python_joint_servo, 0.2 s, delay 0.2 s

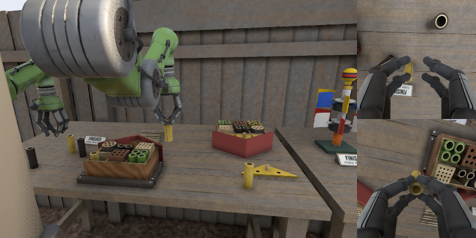R joints 12 -30 81 62 118 150 15, 438 -275 185, 0 -1 -100, -2 100 -1, 2, tips 19 -10 146, 18 8 147, -18 8 147, -18 -7 147. L joints -2 4 50 48 46 -128 -55, 560 180 117, 0 0 -100, 22 98 0, 22, tips 18 19 147, 18 -19 147, -18 -19 146, -18 19 147. Torso joints 787. Base. Camera -292 -278 404, 96 -5 -29, -6 -100 -2
right.servo_j([0.207, -0.516, 1.406, 1.090, 2.057, 2.613, 0.270])
right.gripper.move(0.002)
right.move_thumb(0.019, -0.010, 0.146)
right.move_index(0.018, 0.008, 0.147)
right.move_middle(-0.018, 0.008, 0.147)
right.move_ring(-0.018, -0.007, 0.147)
left.servo_j([-0.038, 0.076, 0.877, 0.840, 0.798, -2.237, -0.952])
left.gripper.move(0.022)
left.move_thumb(0.018, 0.019, 0.147)
left.move_index(0.018, -0.019, 0.147)
left.move_middle(-0.018, -0.019, 0.146)
left.move_ring(-0.018, 0.019, 0.147)
torso.move(0.787)
base.move(0.000, 0.000, 0.000)

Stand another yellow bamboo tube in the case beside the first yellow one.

right.servo_j([-0.079, -0.547, 1.381, 1.156, 2.042, 2.647, 0.630])
right.gripper.move(0.000)
right.move_thumb(0.018, -0.007, 0.146)
right.move_index(0.018, 0.003, 0.145)
right.move_middle(-0.018, 0.003, 0.145)
right.move_ring(-0.018, -0.002, 0.145)
left.servo_j([-0.037, 0.074, 0.872, 0.842, 0.795, -2.230, -0.956])
torso.move(0.790)
